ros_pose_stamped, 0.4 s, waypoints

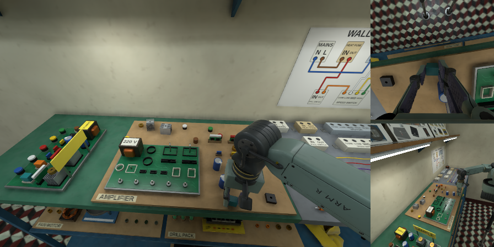R 473 -125 43, 0 0 -100, 17 99 0, 27. Base. Head 4 38. Camera 242 6 505, 79 5 -62, 7 -100 0
pose: {position: {x: 0.4733, y: -0.1248, z: 0.0434}, orientation: {x: 0.085, y: 0.996, z: -0.001, w: 0.002}}
gripper: {position: 0.0274}
base: {forward: 0.0000, left: 0.0000, turn_left: 0.000}
head: {pan: 0.068, tilt: 0.663}

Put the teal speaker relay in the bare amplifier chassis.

pose: {position: {x: 0.4792, y: -0.1159, z: 0.0848}, orientation: {x: 0.135, y: 0.991, z: -0.002, w: -0.001}}
gripper: {position: 0.0170}
base: {forward: -0.0003, left: 0.0000, turn_left: 0.000}
